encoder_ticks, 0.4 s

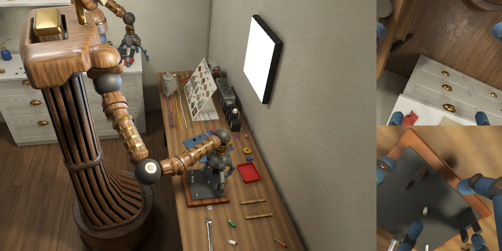R joints 85 64 -99 106 62 -89 123, 552 -504 909, 0 0 -100, -18 -98 0, 172, tips 0 -94 179, 50 0 179, 0 98 179, -53 0 179. L joints 107 123 -112 139 100 -52 83, 330 528 1127, 0 0 -100, -49 -87 0, 195, tips 0 110 179, 110 0 179, 0 -110 179, -110 0 179. Torso joints 448. Base. Camera 18 -1461 2166, 27 72 -64, 94 -33 2
3012,2773,917,3249,2757,1039,3453,172,0,-94,179,50,0,179,0,98,179,-53,0,179,3262,3452,779,3630,3183,1459,2996,195,0,110,179,110,0,179,0,-110,179,-110,0,179,448,0,0,2048

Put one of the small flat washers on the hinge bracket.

3013,2775,921,3253,2760,1035,3455,175,0,-96,179,80,0,179,0,98,179,-81,0,179,3262,3453,779,3630,3183,1459,2996,195,0,110,179,110,0,179,0,-110,179,-110,0,179,448,0,0,2048
